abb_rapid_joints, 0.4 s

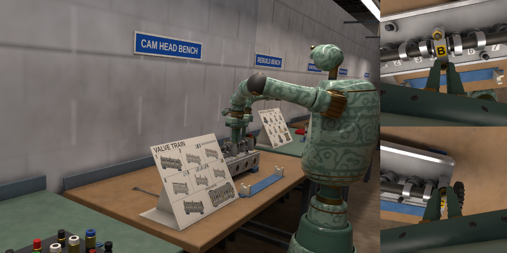R joints 96 32 -96 97 -121 102 24, 480 -131 193, 0 0 -100, 18 -98 0, 12. L joints 110 19 -115 93 -101 83 7, 480 76 194, 0 0 -100, -61 -79 0, 12. Torso joints 369. Base. Camera 119 1770 534, 33 -93 -16, -94 -35 6
T_ROB_R: MoveAbsJ [96.4,31.6,-96.2,97.4,-121.4,101.6,23.7], vmax, fine, tool0;
T_ROB_R: g_MoveTo 12.3;
T_ROB_L: MoveAbsJ [110.0,19.2,-114.6,92.8,-100.5,83.0,6.5], vmax, fine, tool0;
T_ROB_L: g_MoveTo 12.3;
Set_torso [369.1];
Set_base [0.0,0.0,0.0];

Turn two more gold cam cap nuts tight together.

T_ROB_R: MoveAbsJ [91.6,31.8,-89.7,97.3,-127.9,107.8,73.5], vmax, fine, tool0;
T_ROB_R: g_MoveTo 0.3;
T_ROB_L: MoveAbsJ [111.2,18.8,-116.3,92.8,-98.4,81.3,-41.9], vmax, fine, tool0;
T_ROB_L: g_MoveTo 0.3;
Set_base [0.0,0.1,0.0];
